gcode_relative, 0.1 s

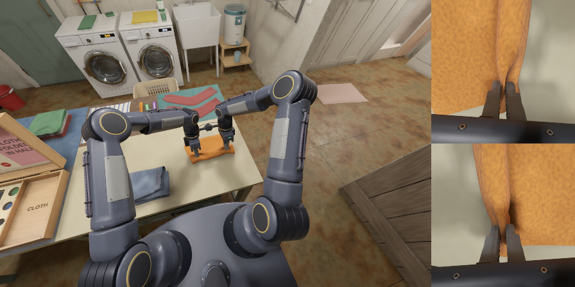R 462 -201 860, -26 0 -97, 97 0 -26, 9. L 461 -40 860, -26 0 -97, -97 0 26, 7. Base. Head -16 56. Camera 42 -21 1557, 54 -16 -83, -28 -96 0

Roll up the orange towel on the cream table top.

T1 G91 G1 X2.7 Y-0.1 Z-0.4 A0.3 B-2.5 C0.0 S37.7
T2 G91 G1 X3.9 Y0.6 Z0.6 A0.2 B-3.0 C0.0 S38.4
